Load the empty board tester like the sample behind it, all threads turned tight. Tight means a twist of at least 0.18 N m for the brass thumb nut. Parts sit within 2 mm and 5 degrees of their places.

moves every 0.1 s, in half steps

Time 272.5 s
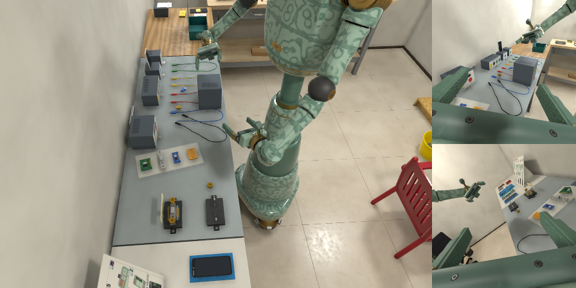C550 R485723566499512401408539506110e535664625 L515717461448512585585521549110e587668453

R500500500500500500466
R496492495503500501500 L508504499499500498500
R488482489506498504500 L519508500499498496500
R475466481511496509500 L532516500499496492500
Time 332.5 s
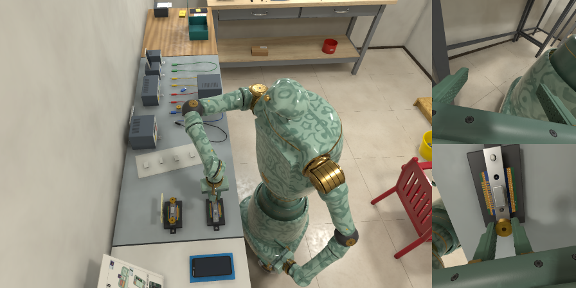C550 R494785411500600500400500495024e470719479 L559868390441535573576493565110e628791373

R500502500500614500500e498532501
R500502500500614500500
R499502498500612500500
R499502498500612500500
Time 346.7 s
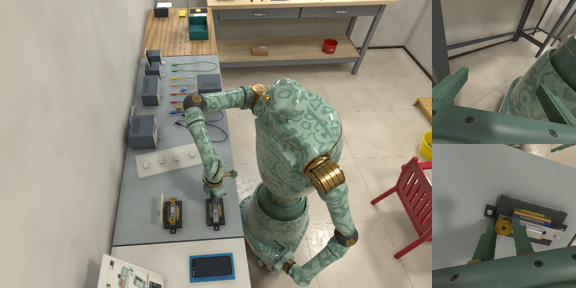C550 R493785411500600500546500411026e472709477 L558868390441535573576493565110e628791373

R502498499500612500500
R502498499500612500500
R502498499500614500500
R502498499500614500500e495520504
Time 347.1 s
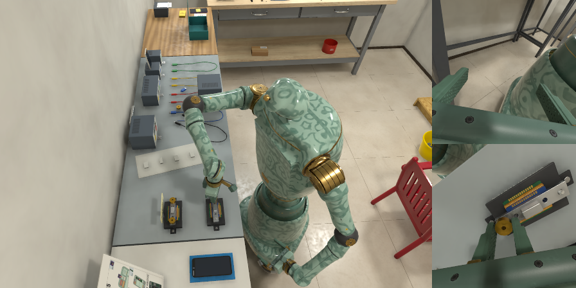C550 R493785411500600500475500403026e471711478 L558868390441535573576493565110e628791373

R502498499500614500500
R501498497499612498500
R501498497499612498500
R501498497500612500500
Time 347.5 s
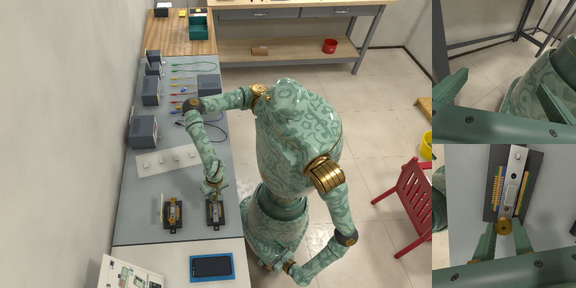C550 R493785411500600500407500462026e470716478 L558868390441535573576493565110e628791374

R501498496500614500500
R501498496500614500500
R501498496500614500500e497530503
R499498496498612501500
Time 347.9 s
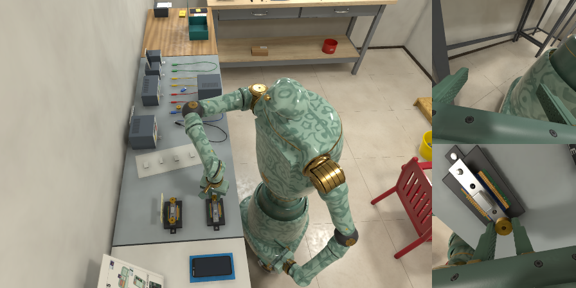C550 R494785411500600501410500543026e470720479 L558868390441535573576493565110e628791374

R499498496498612501500
R499498496498614501500
R499498496498614501500
R497498497500612500500
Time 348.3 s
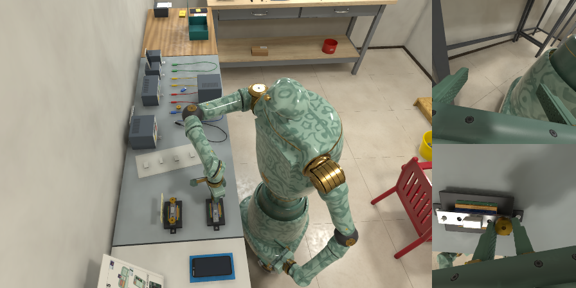C550 R494785411501600500461500592026e469726479 L558868390441535573576493565110e628791374

R497498497500608500500
R497498497501584502500
R497498499501556502500
R497498499501540502500
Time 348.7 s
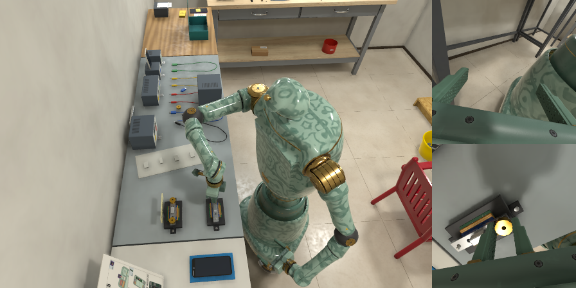C550 R494785411501600500522500598026e469730479 L559868390441535573576493565110e628791374

R497498499500536500500
R497498499500536500500
R497498499501542502500
R497498499501568502500
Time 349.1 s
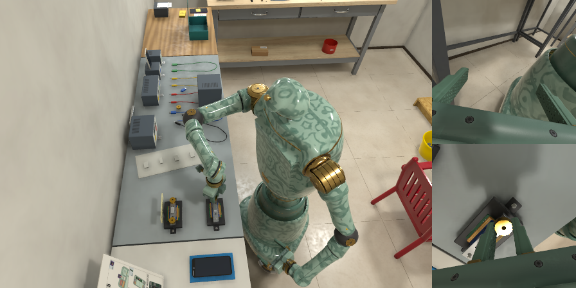C550 R494785411501600500549500587026e470732479 L559868390441535573576493565110e628791374

R497498499500596500500
R498498501500610500500e504538501
R498498501500612500500
R498498501500598500500
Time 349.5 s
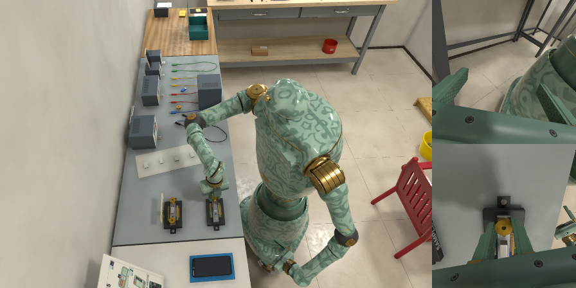C550 R494785411500600500598500522026e471739479 L558868390441535573576493565110e628791373

R498498501500572500510
R500498500500514500508
R500498500500456500500
R500500500500416500500
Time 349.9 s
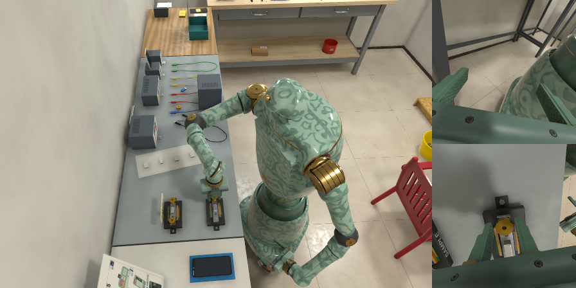C550 R493785411500600500597500524034e471740479 L558868390441535573576493565110e628791373

R500500500500396500500
R501500502500388500500
R501498502500386500500
R501498502500386500500
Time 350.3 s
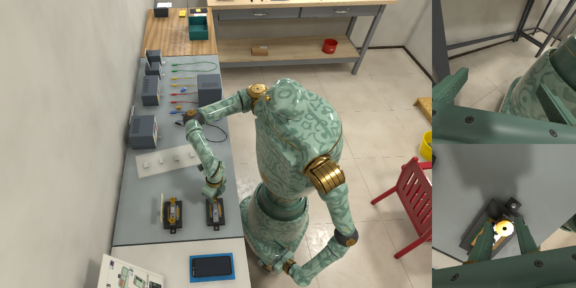C550 R493785411500600500549500587034e470733479 L558868390441535573576493565110e628791373

R500498500500388500500
R500498500499388498500
R502498499499388498500
R500500500498388501500
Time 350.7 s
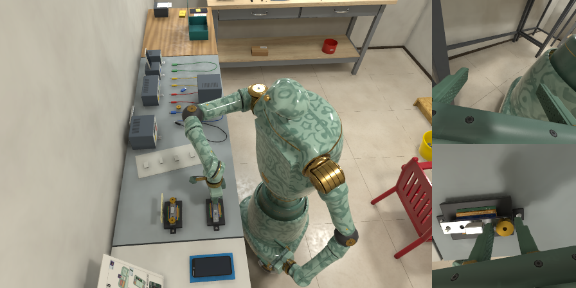C550 R493785411501600500469500595034e469726479 L558868390441535573576493565110e628791373

R501500502498386501500
R501498502500388500500e500480500
R500498500500388500500
R500500500500388500500
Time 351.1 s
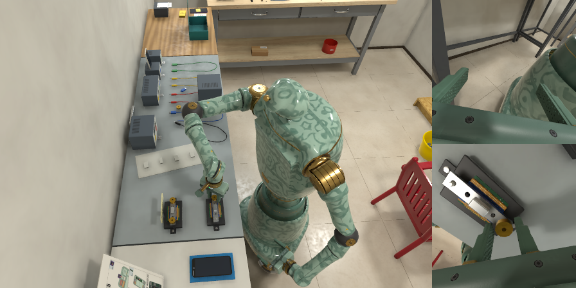C550 R493785411500600500414500550034e469721479 L558868390441535573576493565110e628791373

R503498501500386500500
R503498501500386500500
R500498500500388500500
R500498500500388500500
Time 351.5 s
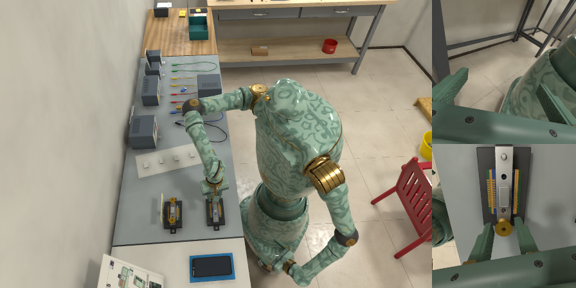C550 R493785411500600500408500460034e470716478 L558868390441535573576493565110e628791373

R500500500499388498500
R503500501499386498500
R500498500500388500500
R500498500498388501500
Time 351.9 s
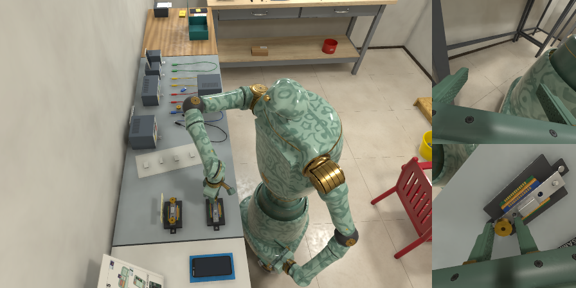C550 R493785411500600500458500409034e471712477 L558868390441535573576493565110e628791373

R500500500500388500500
R501498502500386500500
R500498500500386500500
R501498502500386500500
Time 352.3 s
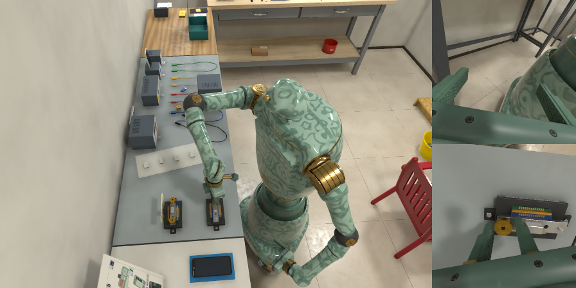C550 R493785411500600500548500413034e472709477 L558868390441535573576493565110e628791373

R500500500500390500500
R503500501500404500500
R502498499500424500466
R500498500500454500500
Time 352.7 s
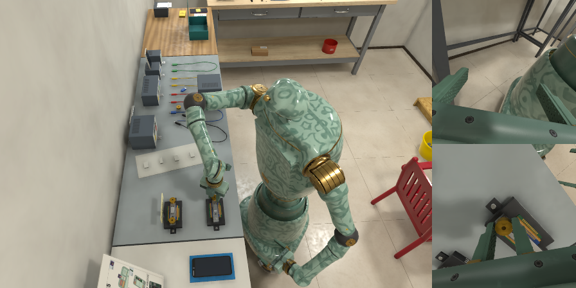C550 R493785411500600500591500459026e473707476 L558868390441535573576493565110e628791373

hold
hold
hold
hold
R500500500500532500500
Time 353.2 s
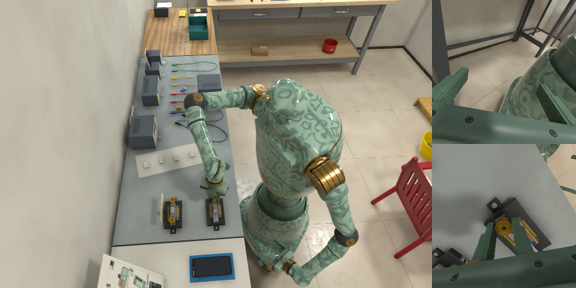C550 R493785411500600500592500462026e473706476 L558868390441535573576493565110e628791373

R500500500500564500500
R500500500500590500500e495514504
R502500499500606500500
R502500499500612500500
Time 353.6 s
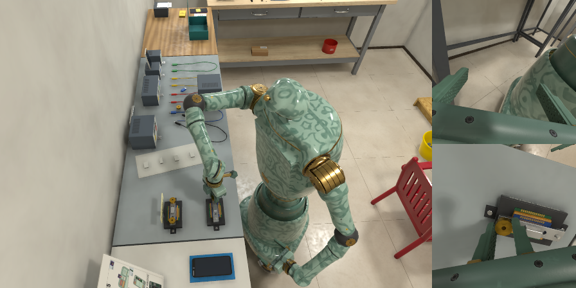C550 R493785411500600500545500411026e472709477 L558868390441535573576493565110e628791373

R502500499500614500500
R502500499500614500500
R502500499500616500500
R502500499500616500500
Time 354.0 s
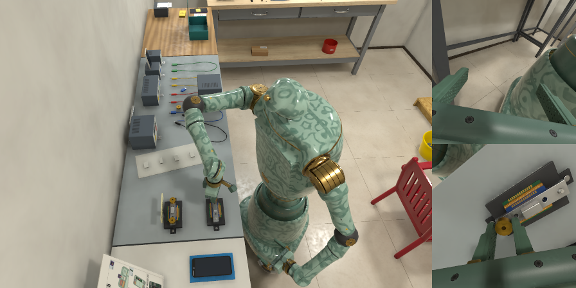C550 R493785411500600500463500407026e471711478 L558868390441535573576493565110e628791373

R501500497500614500500e495522504
R501500497500614500500
R501500497500614500500
R501500497500616500500
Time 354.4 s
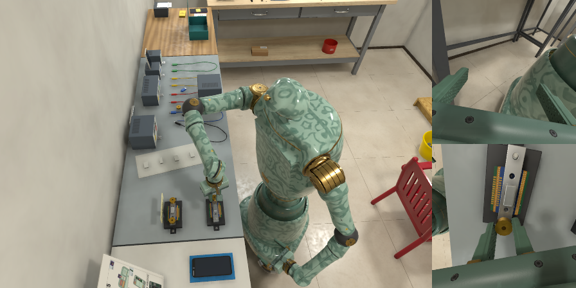C550 R493785411500600500406500466026e470715478 L558868390441535573576493565110e628791374

R501500497500616500500
R501500497500614500500
R501500496500614500500
R499500496498616501500e497530503
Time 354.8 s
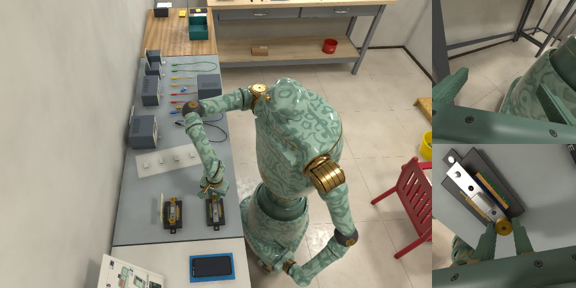C550 R494785411500600501412500548026e470720479 L558868390441535573576493565110e628791374

R499500496498616501500
R499500496498614501500
R499500496500614500500
R499500498500616500500
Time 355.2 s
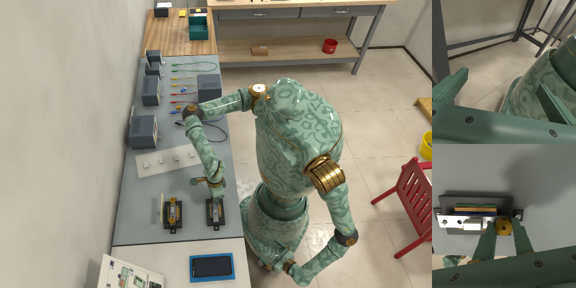C550 R494785411501600500478500598026e469726479 L559868390441535573576493565110e628791374

R499500498500610500500
R497500499500584500500
R497500499500554500500
R497500499501540502500
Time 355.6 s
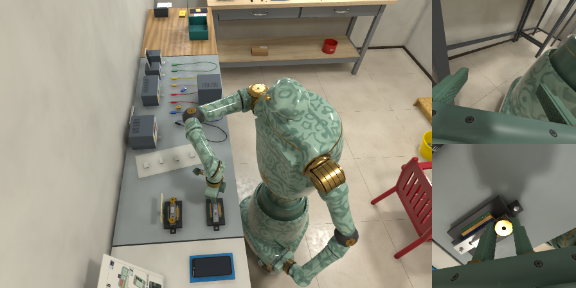C550 R494786411501600500532500595026e469730480 L559868390441535573576493565110e628791374

R497500499501538502500
R497500499500538500500
R497500499500544500500
R497500499500570500500e502526499
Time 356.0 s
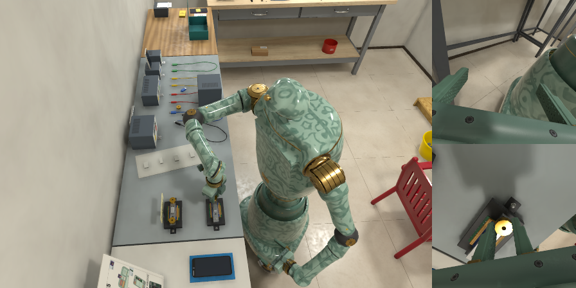C550 R494786411500600500561500579026e470732479 L559868390441535573576493565110e628791374

R497500499500594500500
R497500499500594500500
R498500501500578500500
R500500500500546500500
